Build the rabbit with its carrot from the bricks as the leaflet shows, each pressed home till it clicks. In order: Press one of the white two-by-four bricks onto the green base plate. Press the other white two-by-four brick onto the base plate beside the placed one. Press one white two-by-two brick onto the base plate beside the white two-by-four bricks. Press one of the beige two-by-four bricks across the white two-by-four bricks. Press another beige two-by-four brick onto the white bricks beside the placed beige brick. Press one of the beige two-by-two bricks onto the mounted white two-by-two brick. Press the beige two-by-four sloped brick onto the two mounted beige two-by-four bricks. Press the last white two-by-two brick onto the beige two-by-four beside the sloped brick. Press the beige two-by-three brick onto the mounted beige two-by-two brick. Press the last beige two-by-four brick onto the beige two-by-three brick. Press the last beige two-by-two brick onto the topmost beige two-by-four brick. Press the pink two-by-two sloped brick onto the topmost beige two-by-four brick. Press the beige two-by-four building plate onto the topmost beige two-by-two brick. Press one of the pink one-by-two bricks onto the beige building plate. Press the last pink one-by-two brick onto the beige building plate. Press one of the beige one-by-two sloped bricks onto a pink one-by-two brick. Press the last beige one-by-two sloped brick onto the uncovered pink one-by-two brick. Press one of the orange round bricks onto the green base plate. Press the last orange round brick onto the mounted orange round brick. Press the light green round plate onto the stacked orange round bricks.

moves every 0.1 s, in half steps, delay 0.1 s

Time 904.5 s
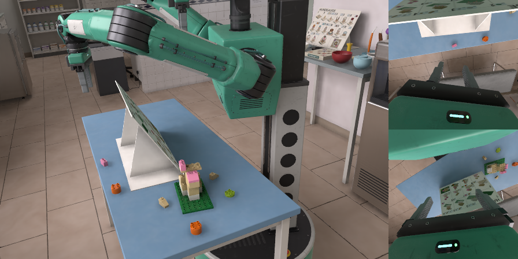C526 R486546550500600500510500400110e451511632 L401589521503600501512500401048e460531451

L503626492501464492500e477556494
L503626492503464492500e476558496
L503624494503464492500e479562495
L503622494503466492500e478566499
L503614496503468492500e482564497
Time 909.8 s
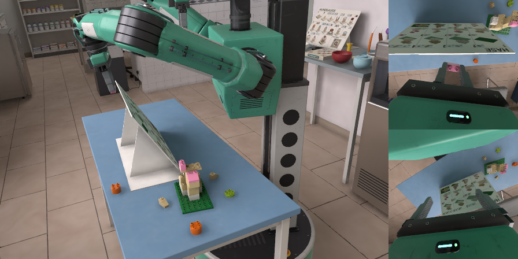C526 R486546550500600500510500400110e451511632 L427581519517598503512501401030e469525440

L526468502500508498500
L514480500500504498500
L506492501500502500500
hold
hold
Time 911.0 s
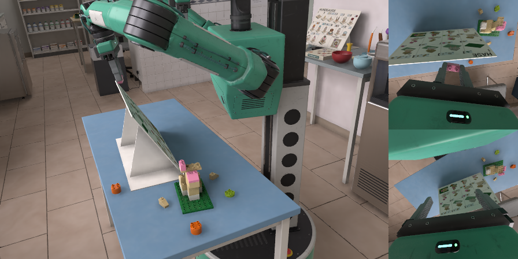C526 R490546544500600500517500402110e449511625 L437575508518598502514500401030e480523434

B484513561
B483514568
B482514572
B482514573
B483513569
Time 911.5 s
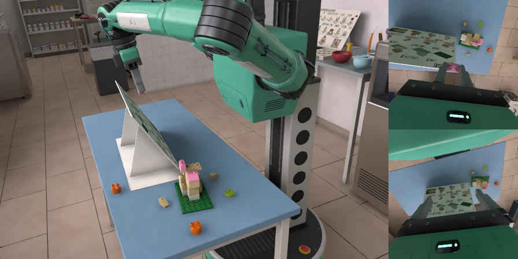C526 R506546522500600500542500409110e445511592 L464575474516598507538500408030e523523414

B485512561
B488510551
B491508538
B495505522
hold
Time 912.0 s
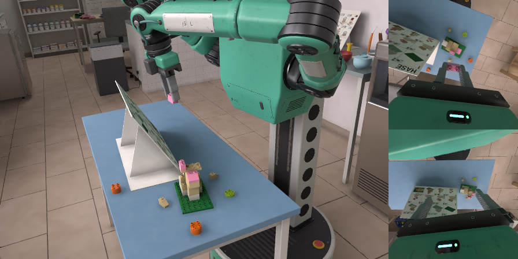C526 R517546512500600500554500416110e447511569 L482575459515598510551501414030e553523407

hold
hold
hold
hold
L506510503500502500500
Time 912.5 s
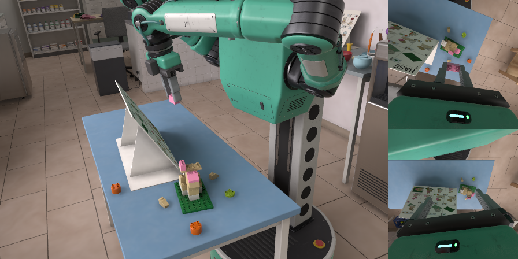C526 R516546512500600500554500416110e447511569 L482575459515598509551500414030e553523407

L509526505500506500500
L513546508500510500500
L519560509500512502500
L526578512500514500500e498530484
L530590513500518500500e494534485
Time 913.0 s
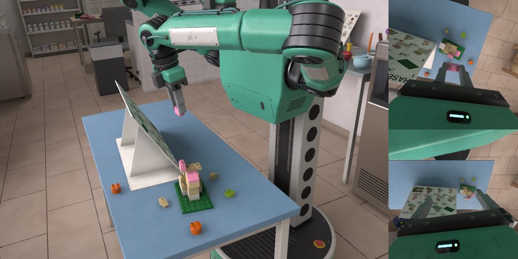C526 R516546512500600500554500416110e447511569 L486591461516598507541500409030e553529404

L532598515500520500500e490540484
L530598515500520500500e488544484
L528590514500516500500e488542486
L524580512500514500500e487538490
L517564509500512500500e487530494
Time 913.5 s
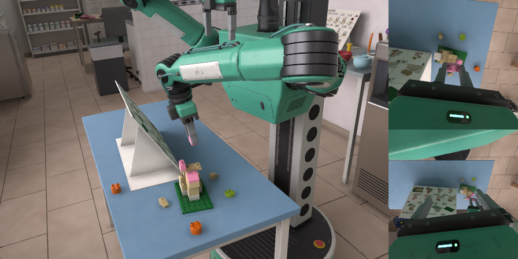C526 R516546512500600500554500416110e447511569 L493614464517598505528500404030e550539400

L511550506500510500500
L504532503500508502500
L502518502
hold
hold
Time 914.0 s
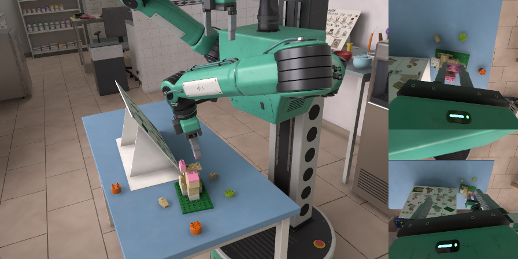C526 R516546512500600500554500416110e447511569 L494622464517598504522500402030e548543400

hold
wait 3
L504512501
L504524503
L504530503
L502526502
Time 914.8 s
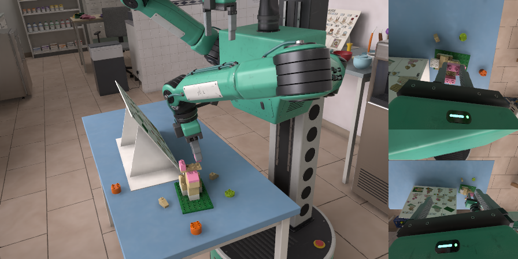C526 R516546512500600500554500416110e447511569 L494626464517598504522500402030e547546399

L500520500
L498512500
hold
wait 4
L500500502500502500500
hold
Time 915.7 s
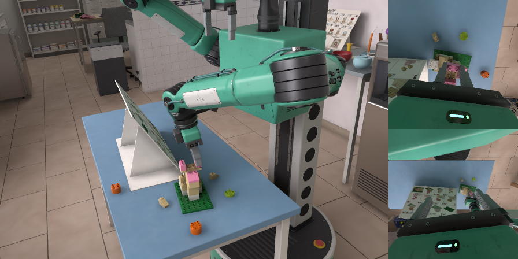C526 R516546512500600500554500416110e447511569 L494629464517598504522500402030e546547399

L502504500
L502508500
L502510500
L502508500
L502506502500500502500
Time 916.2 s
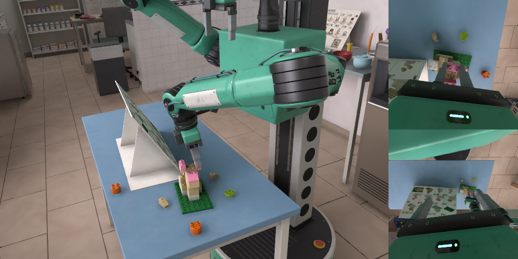C526 R516546512500600500554500416110e447511569 L494630464517598504521500402030e546548399

hold
hold
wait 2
L500502500
L500500500500500500511
L500498500
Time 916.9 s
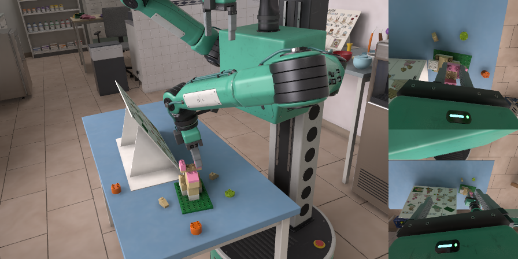C526 R516546512500600500554500416110e447511569 L494630464517599504521500402036e546548399

L502498502
hold
L502496502
L500484500e502488502
L496470499e503480505
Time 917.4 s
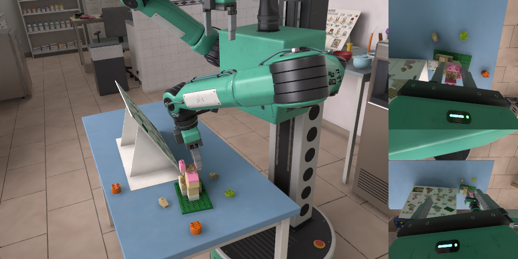C526 R516546512500600500554500416110e447511569 L494629464517599504521500402041e546547399

L492456501500498502500
L486448500500494502507
L463460488497486506500
L439482476497478508500
L422516470497472508500e472510512
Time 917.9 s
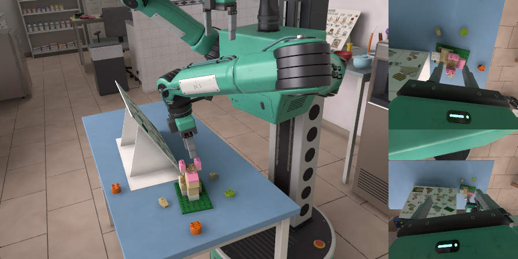C526 R516546512500600500554500416110e447511569 L483620460512599504533500406048e547543401

L418544469497472508500e464520513
L423568472497472510500
L435580476495472509500
L454584483495472509500
L472582488495474509500e475540506
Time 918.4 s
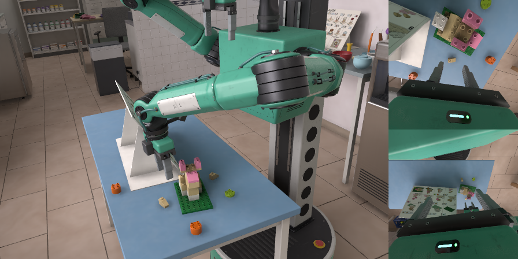C526 R516546512500600500554500416110e447511569 L466639454504600503556500417048e537551404

L486570496495478509500e481532505
L496554499495482507500e487520504
L502536500497490504500
L502520500500494502500
hold
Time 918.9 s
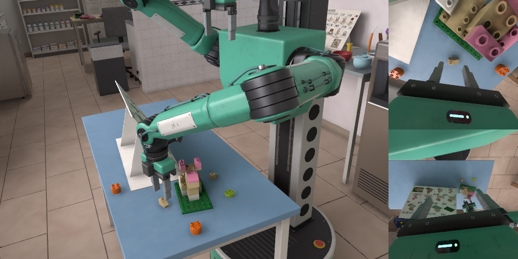C526 R516546512500600500554500416110e447511569 L465650453500600500565500424048e534556405

hold
hold
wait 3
L502512502
L502524502
L502532500
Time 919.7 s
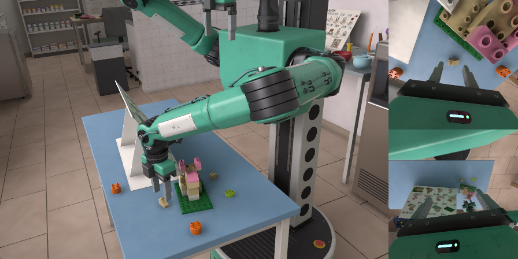C526 R516546512500600500554500416110e447511569 L465653453500600501566501425048e534558405

L502532500
L502526502
L502518502
L502508500
L502502500
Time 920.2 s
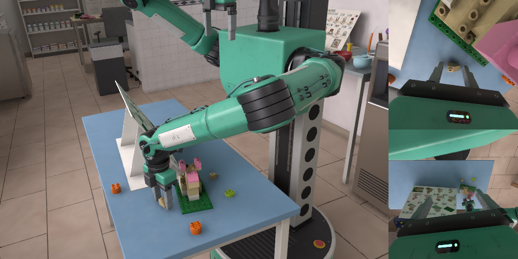C526 R516546512500600500554500416110e447511569 L465659453500600500566500425048e532562405

hold
L500498502498500500460
L500498502498500500460
L502498502500500500460
L502498500500500500469
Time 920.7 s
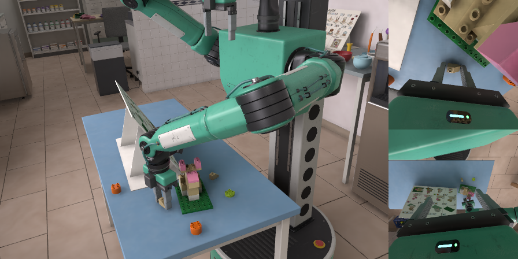C526 R516546512500600500554500416110e447511569 L465659453500600500566500425031e532562405

hold
hold
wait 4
L502482502
L500464500e504478501
L500446500500506500500e508468499
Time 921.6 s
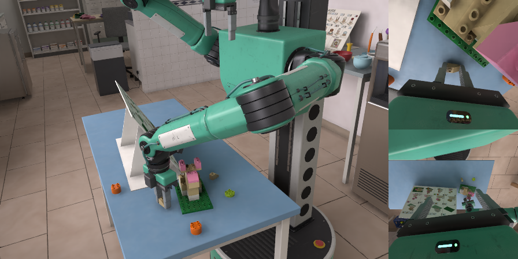C526 R516546512500600500554500416110e447511569 L465657453500600500566500425031e533560405

L506434503500512500500e512466498
L517420511500520500500e521462493
L530410517500528500500e530456490
L543400521500532500500e538448490
L549394524500532500500e542444492
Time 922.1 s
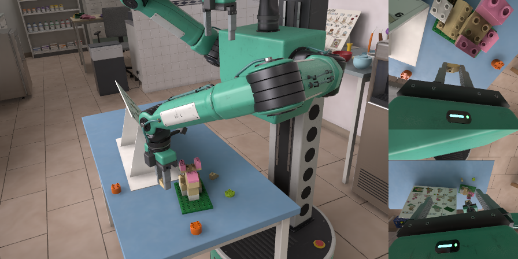C526 R516546512500600500554500416110e447511569 L469637455499600500552500414031e540548403

L547396523500534498500e539450494
L541410522500532498500e533460497
L533450519500528498500
L530492517500520498500
L519512509500512500500
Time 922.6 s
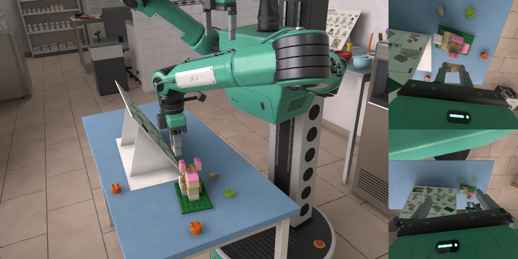C526 R516546512500600500554500416110e447511569 L480617461500600500526500403031e548539402

L508514503500506500500
L502508502
hold
hold
hold
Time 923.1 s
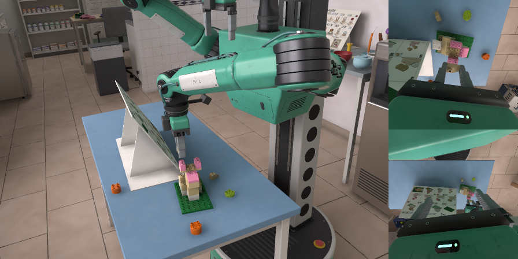C526 R516546512500600500554500416110e447511569 L482619461500600500522500402031e548540401

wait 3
L503510505500502500500
L505522505
L504528503
L502524502
L500518500
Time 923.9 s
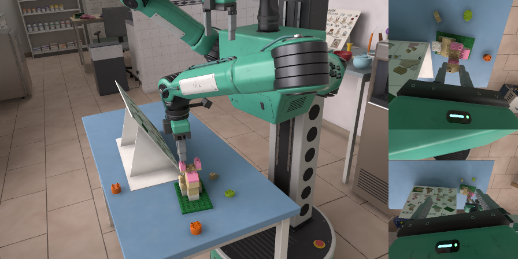C526 R516546512500600500554500416110e447511569 L482625462500600500521500402031e546543401

L496512499
hold
hold
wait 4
L500500502
L500504502
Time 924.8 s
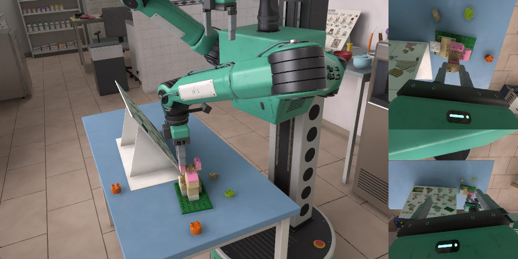C526 R516546512500600500554500416110e447511569 L481626461500600500521500402031e545544401

L500508502
L502510500
L502508500
hold
L502506502
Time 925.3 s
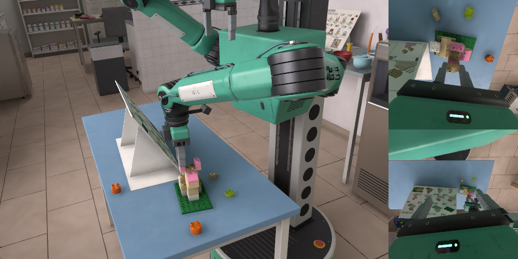C526 R516546512500600500554500416110e447511569 L481627461500600500521500402031e545545401

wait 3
L502502500
L502500500500500500511
Le497494504
L502498502
hold
L502496502
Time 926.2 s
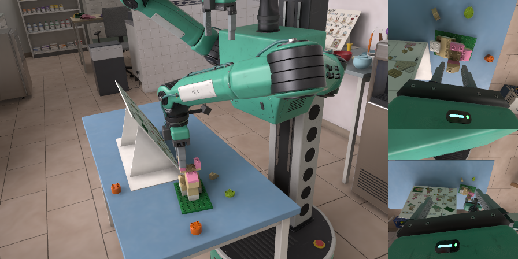C526 R516546512500600500554500416110e447511569 L481627462500600500521500402042e545544401

L500484500
L500468500
L502450502500496502500
L509442509500492502491
L532460531500482500500
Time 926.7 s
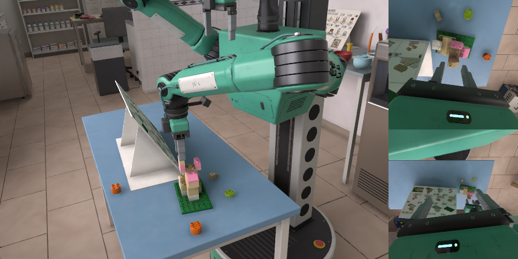C526 R516546512500600500554500416110e447511569 L483617463499600500525500403033e548540401

L554488557500474498500e498476510
L568522569500470500500e485482516
L572544574500470500500
L570566569500470500500
L563580562500470498500
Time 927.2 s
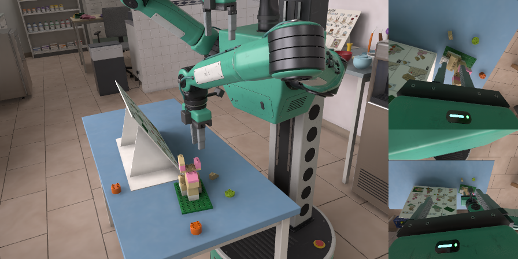C526 R516546512500600500554500416110e447511569 L500628480499600499551500414033e543537405

L549584548502470500500
L533582533502472500500e453542517
L519572519500476500500e462540510
L507558507500480500500e472538508
L502538502500488500500
